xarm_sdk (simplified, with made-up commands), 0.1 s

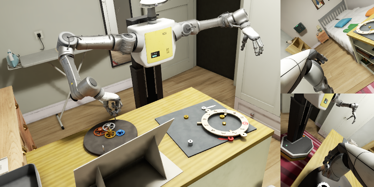R 405 -504 77, 0 0 -100, -1 100 0, 12, tips 16 34 134, 26 63 135, 6 63 135, -11 46 60. L 520 416 211, 0 0 -100, -100 0 0, 104, tips 9 10 133, 25 -112 135, 7 -113 135, -11 -113 131. Base. Camera 1458 -836 762, -79 38 -48, 48 87 -11
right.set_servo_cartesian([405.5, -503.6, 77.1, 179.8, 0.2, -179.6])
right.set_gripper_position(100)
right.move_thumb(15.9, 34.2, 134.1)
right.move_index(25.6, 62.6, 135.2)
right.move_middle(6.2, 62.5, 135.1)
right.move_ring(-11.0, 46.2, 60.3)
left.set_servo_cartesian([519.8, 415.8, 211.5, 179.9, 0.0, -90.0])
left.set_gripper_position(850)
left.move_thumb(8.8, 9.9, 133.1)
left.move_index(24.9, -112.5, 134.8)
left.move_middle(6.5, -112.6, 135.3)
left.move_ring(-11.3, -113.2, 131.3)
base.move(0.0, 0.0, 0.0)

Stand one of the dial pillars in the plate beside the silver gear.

right.set_servo_cartesian([406.4, -504.0, 73.6, 180.0, 0.2, -179.6])
right.set_gripper_position(0)
right.move_thumb(14.9, 44.4, 131.8)
right.move_index(24.2, 58.0, 134.1)
right.move_middle(6.6, 56.5, 132.2)
right.move_ring(-10.9, 45.4, 60.9)
left.set_servo_cartesian([519.9, 415.7, 211.5, 179.8, 0.0, -90.0])
base.move(0.0, -0.1, 0.0)
